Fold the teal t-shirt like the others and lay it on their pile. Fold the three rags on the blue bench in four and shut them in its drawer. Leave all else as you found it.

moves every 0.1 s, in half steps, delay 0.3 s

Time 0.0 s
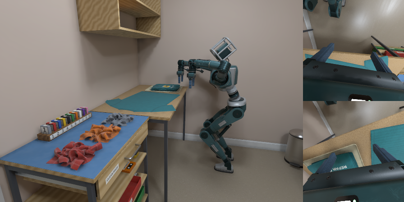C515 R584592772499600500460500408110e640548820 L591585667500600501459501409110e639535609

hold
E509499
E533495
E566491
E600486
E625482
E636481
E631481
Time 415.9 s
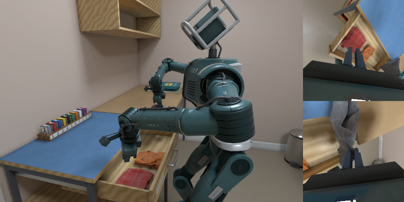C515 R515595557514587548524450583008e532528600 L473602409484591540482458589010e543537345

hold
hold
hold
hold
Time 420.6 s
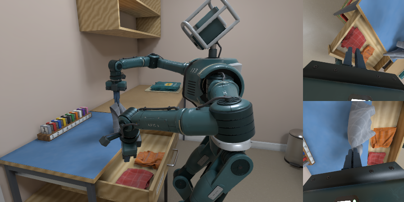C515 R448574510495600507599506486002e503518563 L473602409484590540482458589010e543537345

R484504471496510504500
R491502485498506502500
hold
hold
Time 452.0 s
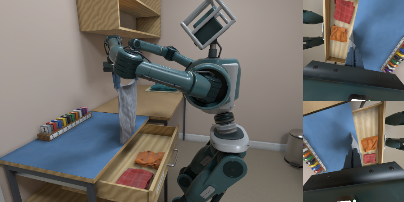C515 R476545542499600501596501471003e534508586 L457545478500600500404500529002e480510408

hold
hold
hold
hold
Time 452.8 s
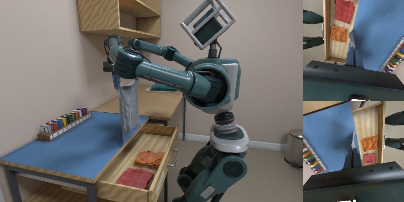C515 R476545542499600500596501471003e534508586 L457545478500600500404500529002e480510409

hold
hold
hold
hold
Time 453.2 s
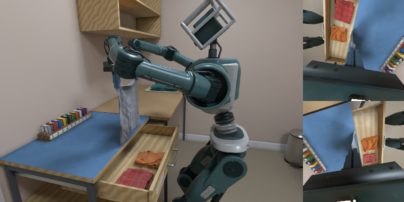C515 R476545542499600500596501471003e534508586 L457545478500600500404500529002e480510409

hold
hold
hold
hold
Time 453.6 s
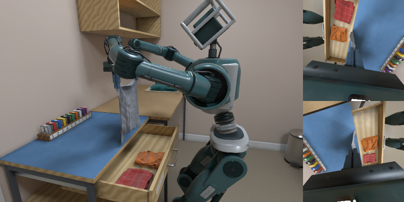C515 R476545542499600500596501471003e534508586 L457545478500600500404500529002e480510409

hold
hold
R502500499 L502500499
R512500499 L511502495
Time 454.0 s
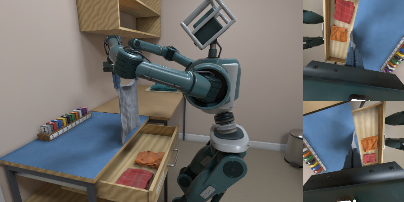C515 R476545542499600500596501471003e534508586 L457545478500600500404500529002e480510409

R524500495 L522502491
R537504491499500498500e519496515 L536506487
R543510490e522498517 L542514486
R545524489498500499500e521508521 L543528483
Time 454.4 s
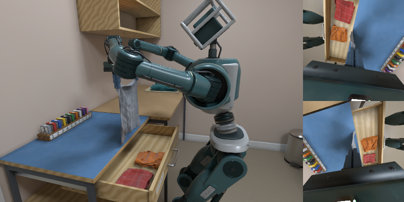C515 R477545542499600500596501471003e534508587 L457545478500600500404500529002e480511408

R539538491e519516524 L537542485
R522554498e509522518 L521556492
R503562503e499528511 L501562498
R481556508e490526503 L480554504
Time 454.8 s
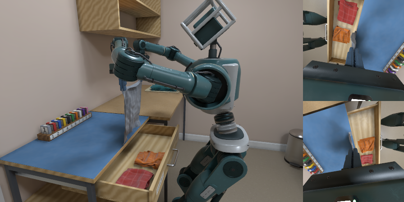C515 R485548540500600500596500471003e539508590 L465548475500600500404500529002e481512403

R468540511e486514494 L467538508
R453524516e480510487 L452522514
R441516519502500501500 L439514518
R435514521503500503500 L435514519499500504500
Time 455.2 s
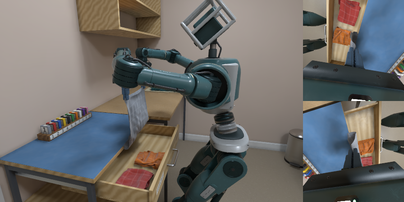C515 R487558540500600499596499471003e539513593 L467559474500600500404500529002e480517400

R439518520502500506500 L439518518502500508500
R443520519503500510500 L442520517503500510500
R445524518505500509500 L442522517503500510500e494506523
R443526519505500509500 L442524517503500510500e495502524
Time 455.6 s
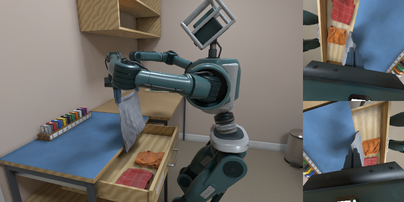C515 R475564543500600500596500471003e534516589 L455564478500600500404500529002e478520406

R443526519503500510500 L442524517503500510500
R445524518503500510500 L442524515503500510500
R445524518503500512500e482506482 L440524517503500512500
R443524519504500513500e482508482 L440524517504500513500
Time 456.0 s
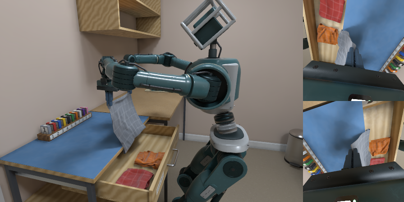C515 R463569547494600502596506471003e529519586 L443569481494600502404493529002e477521411

R443524519504500513500 L442524517504500513500
R443524519504500513500 L442524515504500513500
R443524519506502513500 L442524515502500514500
R443524519506502515500 L442524517503500516500
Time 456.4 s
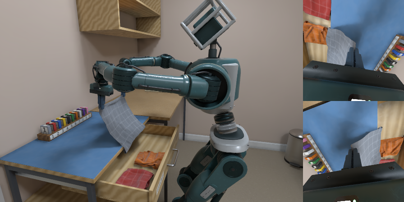C515 R451574550487599503595514472003e525521582 L431574485487599504405486528002e476524416

R443524521504500515500 L442522517504500515500
R443524521505500517500 L440524515505500517500
R445524518505500517500 L442524515505500517500
R449522517506500515500 L446522514504500515500
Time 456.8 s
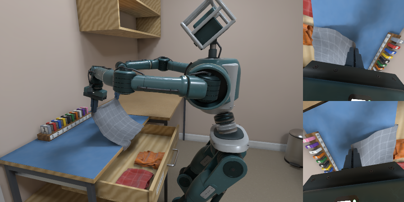C515 R439579554478597507593523472003e521525577 L419580488477597507407477528002e475528422

R455520517506500515500 L451518512504500515500
R464514513503500512500e491510484 L461514509504498513500e500508521
R474510512503502510500e492504488 L473512506503498510500e500502515
R485504506 L484504503
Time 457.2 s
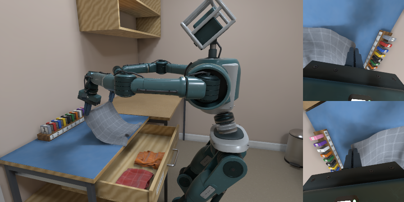C515 R427584557467594509590534473003e517530573 L408585492467594510410466528002e475532429

hold
hold
hold
hold
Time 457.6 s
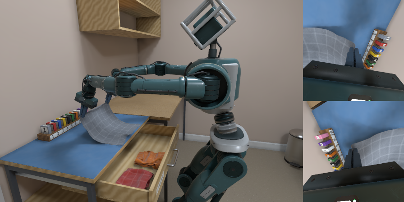C515 R421587559461592511588540474003e516532570 L402587494461591512413460527002e475533432

hold
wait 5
R511502501 L509502495
R520504498501500502500 L519504492501500502500
R531506493501500504500 L532506489
